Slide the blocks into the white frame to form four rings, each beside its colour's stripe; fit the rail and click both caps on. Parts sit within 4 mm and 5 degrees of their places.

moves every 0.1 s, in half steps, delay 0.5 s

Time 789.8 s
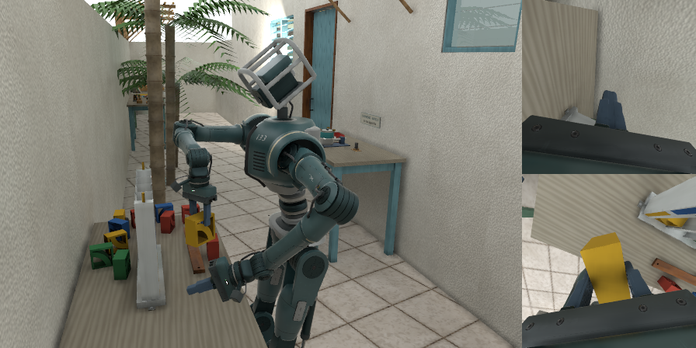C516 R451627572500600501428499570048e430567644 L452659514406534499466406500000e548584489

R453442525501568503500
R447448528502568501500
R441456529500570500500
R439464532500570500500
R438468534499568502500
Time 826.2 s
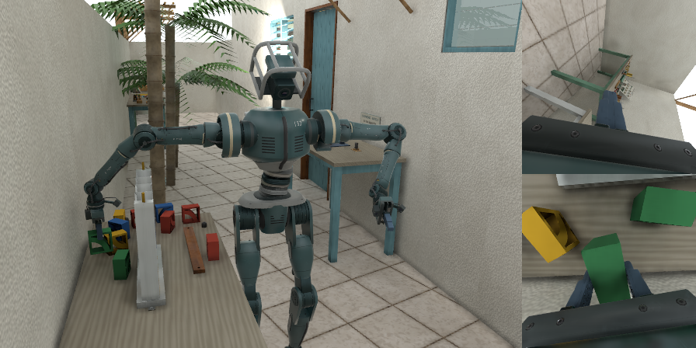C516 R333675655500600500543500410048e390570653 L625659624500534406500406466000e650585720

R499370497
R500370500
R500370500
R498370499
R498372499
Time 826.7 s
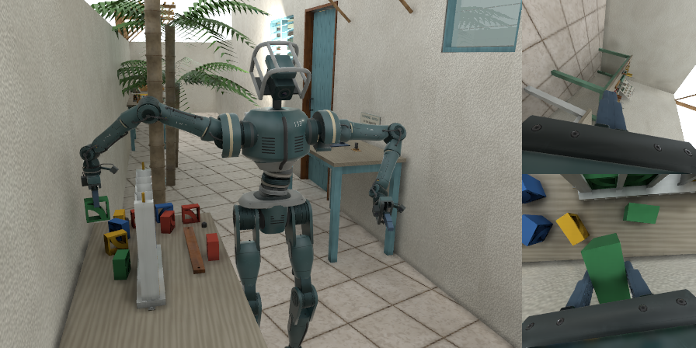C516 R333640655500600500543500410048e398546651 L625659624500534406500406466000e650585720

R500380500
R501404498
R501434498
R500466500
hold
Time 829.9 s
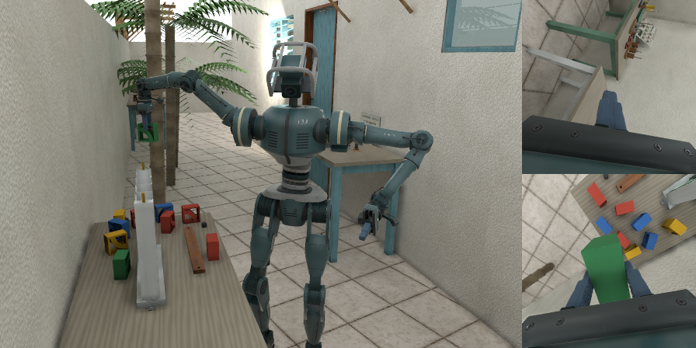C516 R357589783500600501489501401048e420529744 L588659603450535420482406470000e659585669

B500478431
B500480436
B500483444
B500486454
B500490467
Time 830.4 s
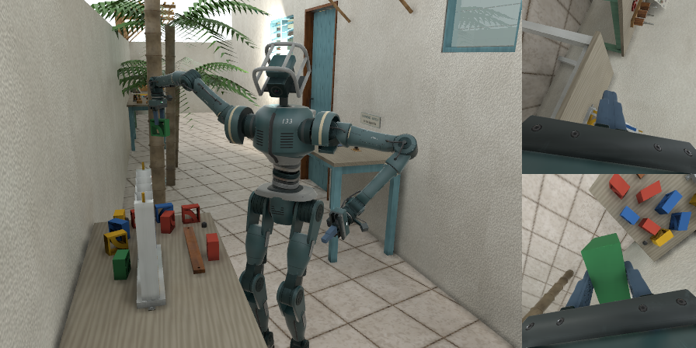C516 R366590828500600500466500406048e417529776 L547659598433535435475406476000e631585645

B500494481
hold
hold
hold
hold
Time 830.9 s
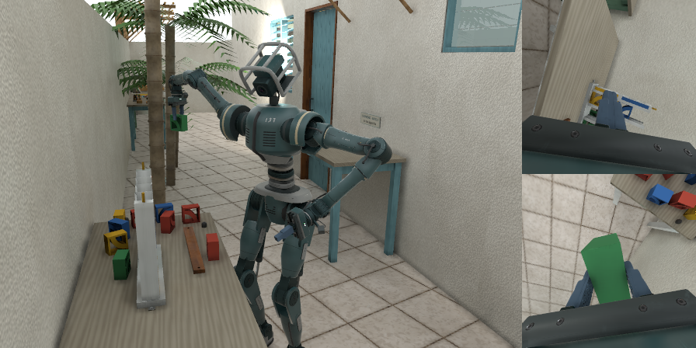C516 R383590866500600500446500416048e421529802 L511659602420534450471406482000e604585631

hold
hold
hold
hold
hold
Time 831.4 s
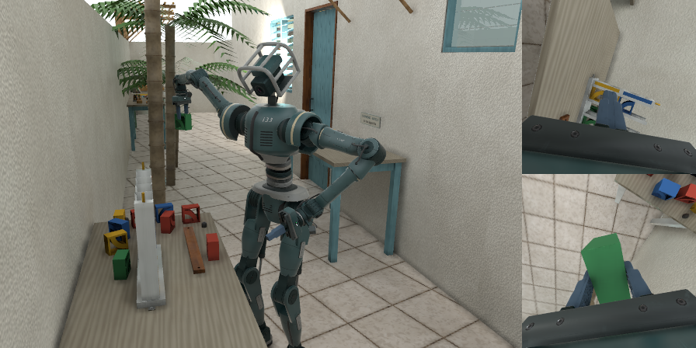C516 R385589869500600500445500417048e422529803 L508659603419534452471406482000e603585630

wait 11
R492514476500490500500
R481532452500478500500
R475540442500456500500
R475542442498438499500
R480540445498430499500
R481536448498428499500
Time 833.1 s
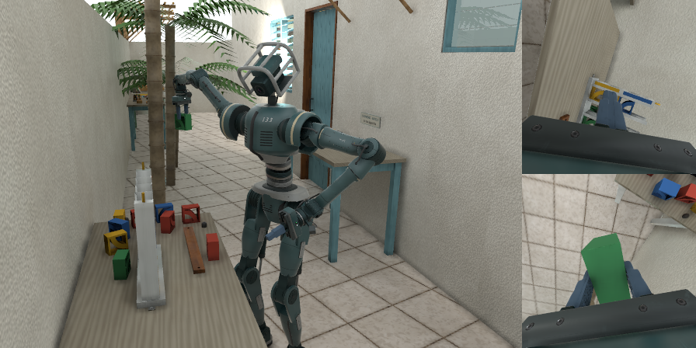C516 R385590869500600500445500416048e421528802 L507659603419534452470406482000e603585630

R479536447498428499500
R478536448497428501500
R478536448497428501500
R480536449500428500500
R480536449500428500500
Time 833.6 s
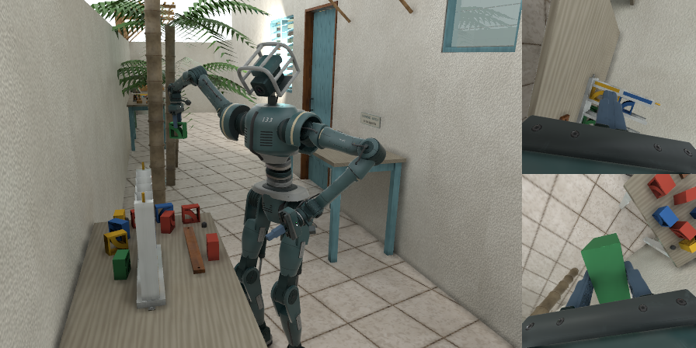C516 R378602853501600501494501400048e421524795 L507659603419534452470406482000e603585630

R478534448497428501500
R480536449498428499500
R480536449498430499500
R481536448498430499500
R478536448499428502500
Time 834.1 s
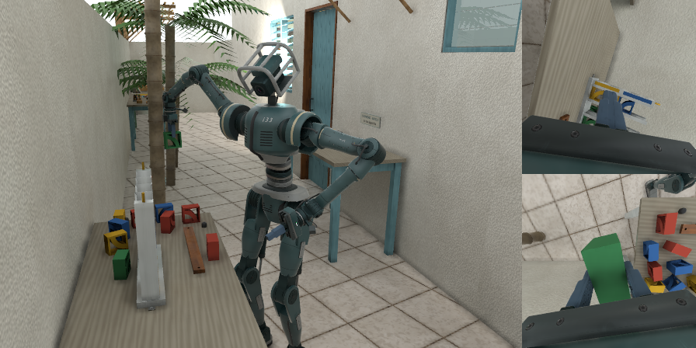C516 R372613839500600501559501419048e423523795 L507659603419534452470406482000e603585630

R478538448499428502500
R478536448498430499500
R479540444498430499500
R476544440500436500500
R479540444500456500500
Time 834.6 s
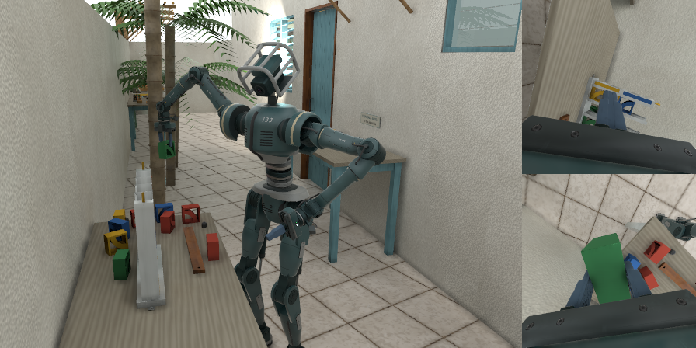C516 R367624825500600501597500476048e421525798 L507659603419535452470406482000e603585630

R481530455500478500500
R490514475
R498502492497498501500
hold
hold
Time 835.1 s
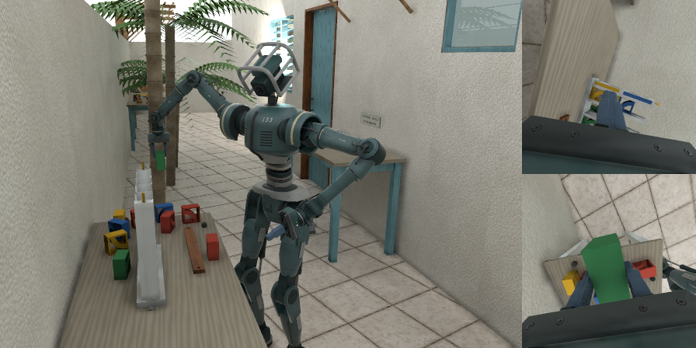C516 R360636809500600501592500539048e415532799 L507659603419534452470406482000e603585630

hold
R500496500
hold
hold
R501496498
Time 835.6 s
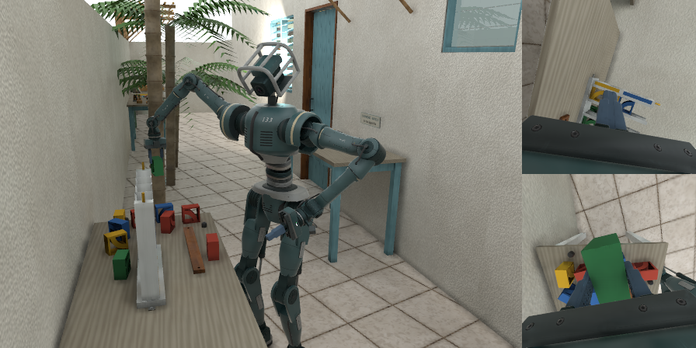C516 R358640805500600499589501545048e414534799 L507659603419534452470406482000e603585630

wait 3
R500496500e503502507
Re509506523
Re514512537
Re515518543
Re515520543
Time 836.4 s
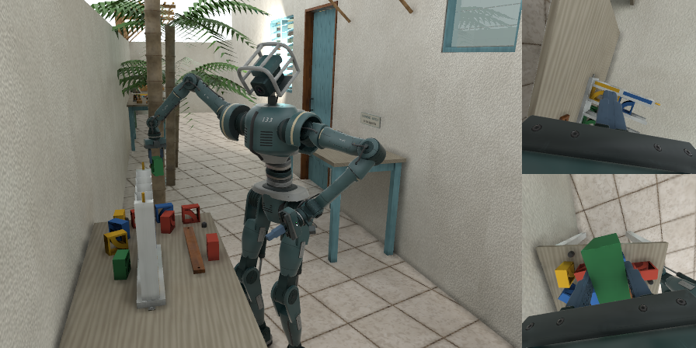C516 R358639805500600499590501545048e414534799 L507659603419534452470406482000e603585630

Re516522541
Re516526541
Re515530540
R498496499e514530537
Re515532536
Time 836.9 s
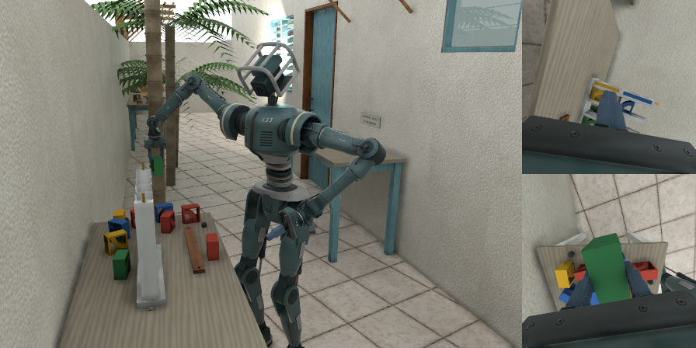C516 R358639805500600500590500545048e416536806 L507659603419534452470406482000e603585630

Re514534535
Re513536532
Re512538529
R501496498502500501500e512538526
Re509536523
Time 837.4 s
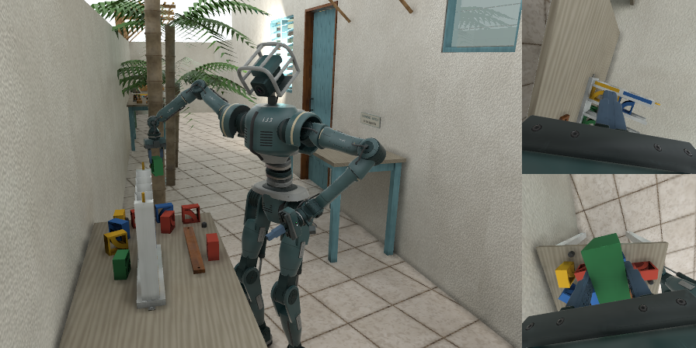C516 R358639805500600500590500544048e421546819 L507659603419534452470406482000e603585630

Re509536520
R500498500e508536517
Re509532515
R500496500e508534514
Re509532513
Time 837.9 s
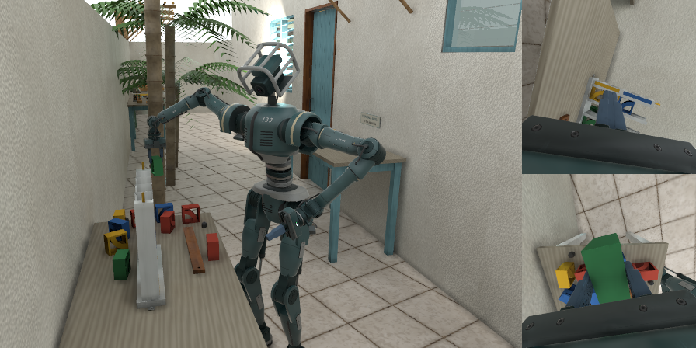C516 R358639805500600500590500544048e425556827 L507659603419534452470406482000e603585630

Re505534510
Re508532510
Re505534508
Re501534506
Re506530506
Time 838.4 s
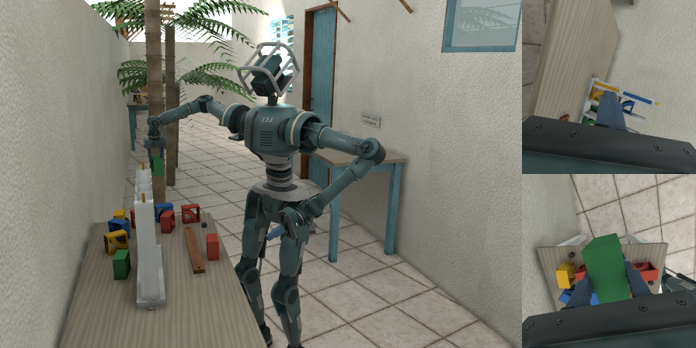C516 R358639805500600500590500544048e427566831 L507659603419534452471406482000e603585630

Re504530505
Re504530505
Re502530501 Le500500500
Re503532499
R498496499499500502500e503534499
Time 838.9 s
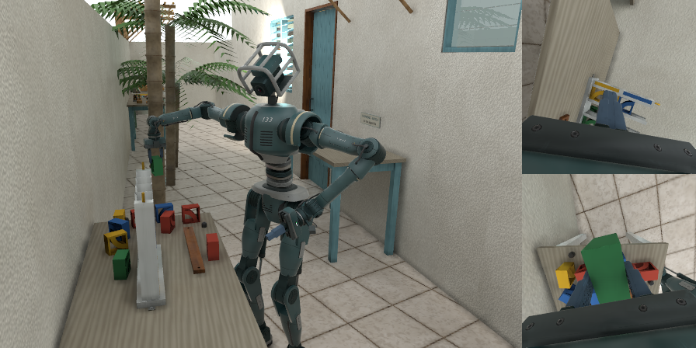C516 R358639805500600500590500544048e428575833 L507659603419534452470406482000e603585630

Re501530498
hold
hold
hold
R504482472
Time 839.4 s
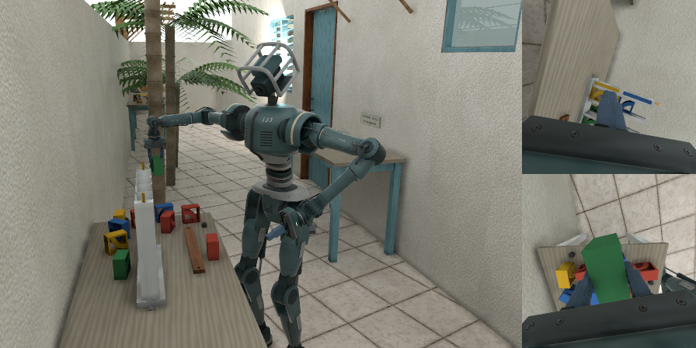C516 R358639805500600500590500544048e428583833 L507659603419534452471406482000e603585630

R509466442
R514452414500502500500
R516444396500504500500
R516438389500504500500
R517438388500504500500
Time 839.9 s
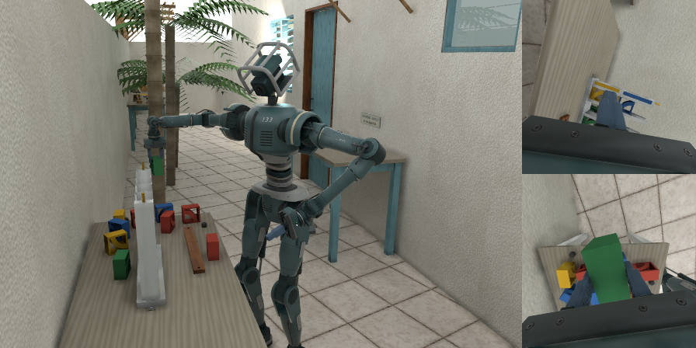C516 R359638803499600500590501544048e428585833 L507659603419534452470406482000e603585630

R517438388500504500500
R518438390498506499500
R518438390498506499500
R516440389500504500500
R517440388500504500500e452460427
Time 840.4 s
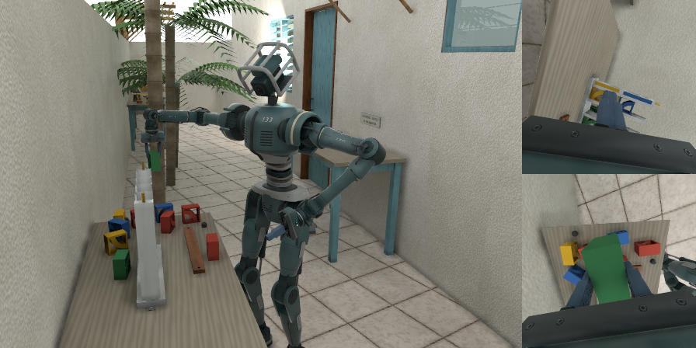C516 R363623775499600500591500541048e418581825 L507659603419535452470406482000e603585630

R517438388499506502500
R516436389499506502500
R516440389500506500500
R517444388500506500500
R518446386499504502500
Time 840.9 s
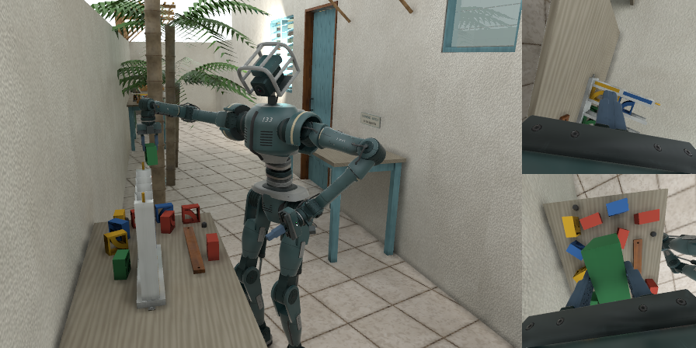C516 R368607744500600500593499537048e403572807 L507659603419535452470406482000e603585630

R518448386500504500500e498442399
R517452383498506499500e510432395
R517458380499506502500e519442389
R517472380499504502500e523464385
R517492388e523486389
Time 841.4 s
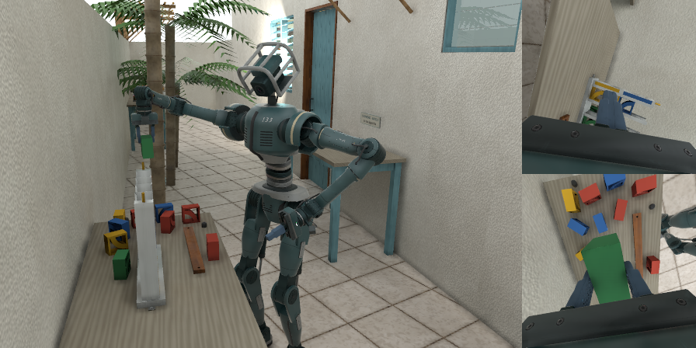C516 R373591713500600501595500532048e394560781 L507659603419535452470406482000e603585630

R516514401500502500500e523502403
R510532433e515512439
R504538467
R499524490
R500506500
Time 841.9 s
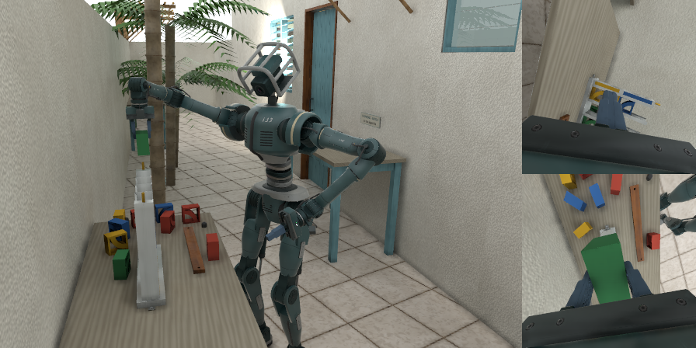C516 R378583680500600500596499528048e399548750 L507659603419535452470406482000e603585630

hold
hold
hold
hold
hold
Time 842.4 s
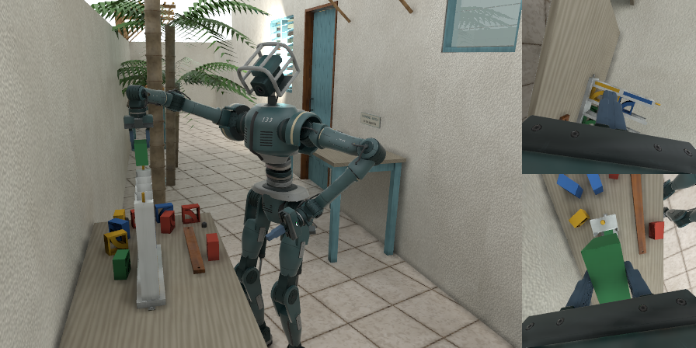C516 R379590670500600500596500527048e401551741 L507659603419535452470406482000e603585630

R501498503
hold
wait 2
R503518499 L475496517
R503540502501502503500 L449490536500502500500
R501548503 L427486551
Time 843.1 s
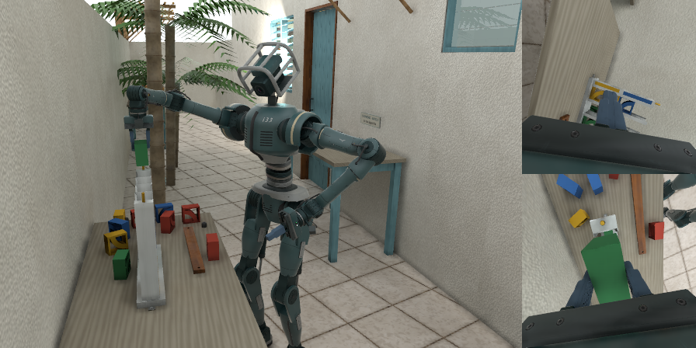C516 R379590671500600500596500527048e401551741 L507659603419535452470406482000e603585630

R501542503502502501500 L415484560500504500500
R502536501 L413484563499506502500
R503530499 L413482563499508502500
R500528500 L413482563499508502500
R499530502 L412482565499508502500
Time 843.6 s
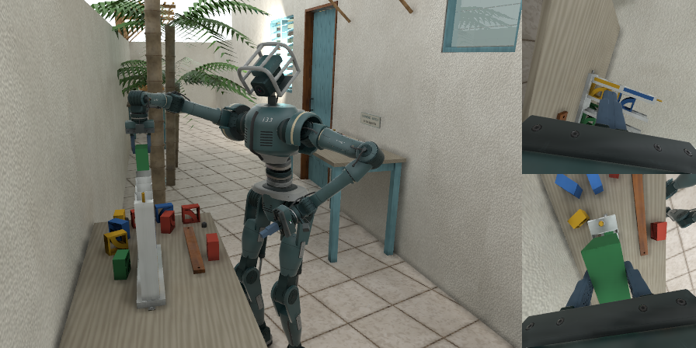C516 R380597671499600501596501526048e399554743 L497657610419534453470406482000e600590628

R502544501 L411482562499508502500e418556484
R502560501 L411484562500508500500e410550485
R502572501 L411484562498508499500e406550495
R502576501 L413482563499508502500e404546503
R502572501 L413482563499508502500e401538506
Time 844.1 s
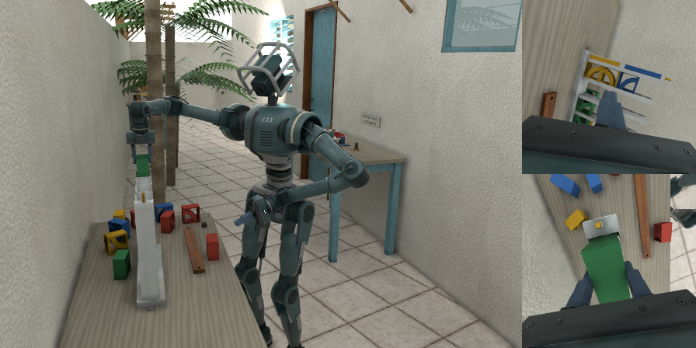C516 R380606671499600501597501526048e398557743 L475653625416533457471406484000e588604624

R502562501 L413484563499508502500e398532511
R502546501 L413484563500508500500
R502530501 L412484560500506500500
R502514501 L410482559499506502500
L409486558499508502500
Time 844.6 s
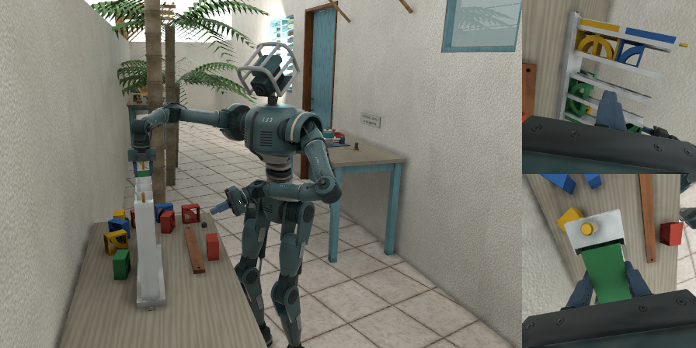C516 R380627671499600501597501526048e396566744 L448648644413532464470405488000e558620622

L406488554499508502500e408498534
L407490550502508501500
L402496542500506500500
L404502532500504500500
L418504517
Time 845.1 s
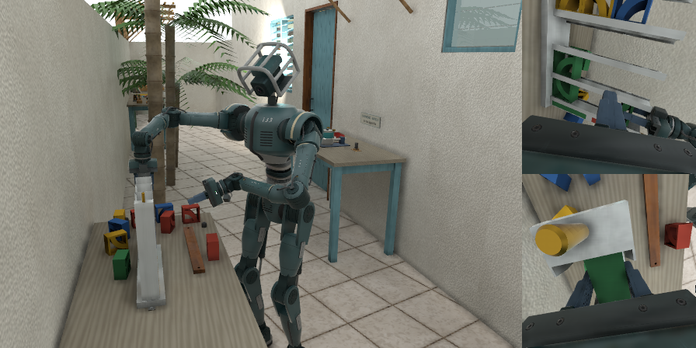C516 R380635671499600501597501526048e395570743 L425644659410532469470405490000e535626627

L441508503
L472506496
L493502496
L501500498499502502500
hold
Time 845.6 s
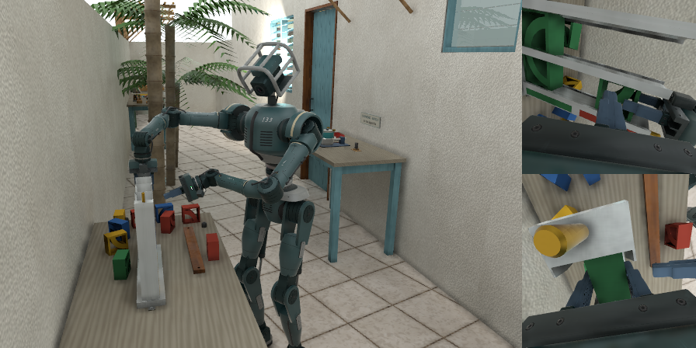C516 R380635671499600501597501526048e395570743 L396644671409531474470405492000e508624641

L503500499500500500500
hold
L498502499
L482508498
L469514497
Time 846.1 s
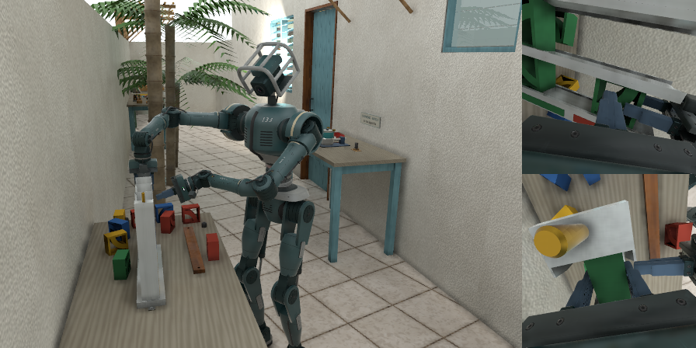C516 R380635671499600501597501526048e395570744 L393645670408531474470405492000e506624643

L464510494
L466504490
L480500494e484488506
hold
hold
hold
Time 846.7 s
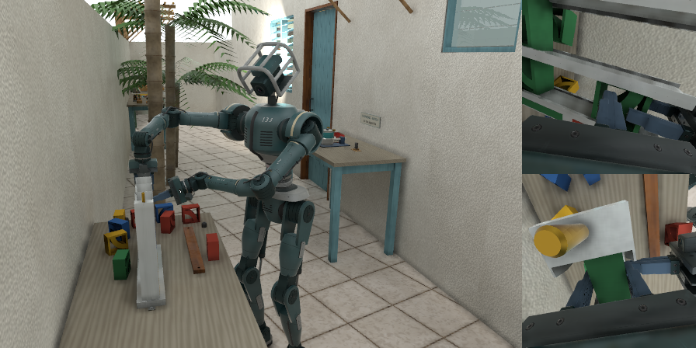C516 R380635671499600501597501526048e395570743 L387647669409531474470405492000e502623646

hold
hold
L503498499
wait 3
R502498501500500500516
hold
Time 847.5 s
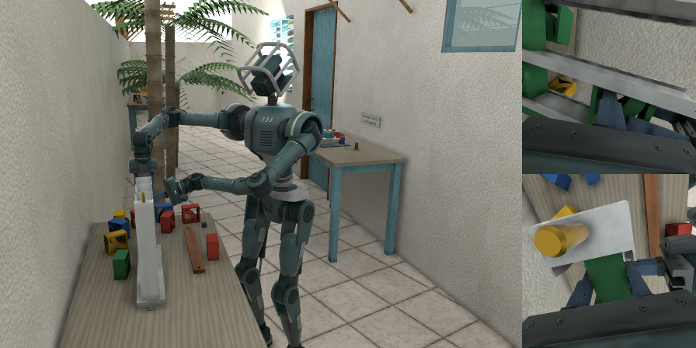C516 R380635671499600501597501526048e395570743 L384647669408531474470405492000e500622647

hold
R500500500
hold
hold
R500488500 L501508503
R500466500 L500528500
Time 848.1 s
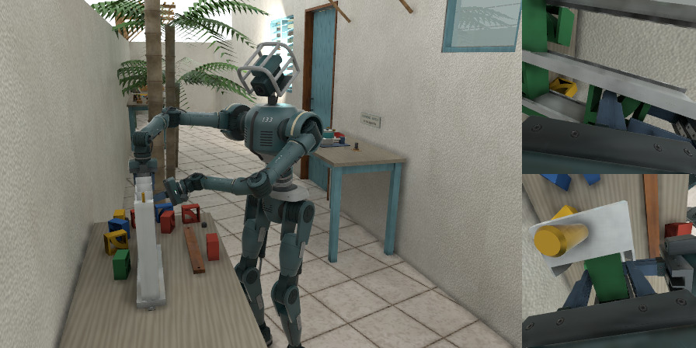C516 R380635671499600501597501526063e395570744 L384648668409531474470405492000e501622647

R500438500 L500552500
R499416502 L500570500
R504414500 L500580500
R516432501 L500582500
R538456503500490500500 L500576500e497520534
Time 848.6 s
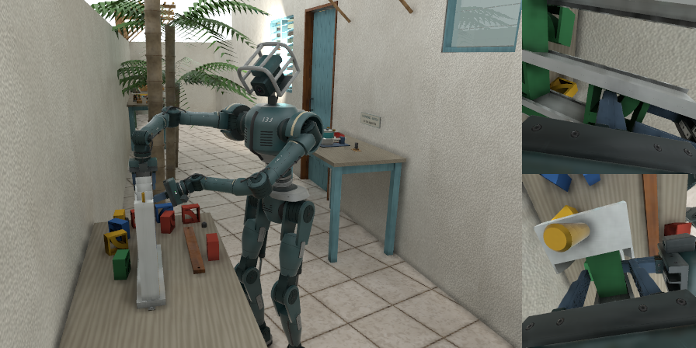C516 R380632671499600501597501526064e395568744 L384650668409531474470405492000e501623648

R571476507500474500500 L500562500e495514530
R587494508500456500500 L500548500e495510527
R581510506500442500500e498496511 L502534501
R568526505499434497500e497502508 L502526501
R558536506499430497500 L500524500
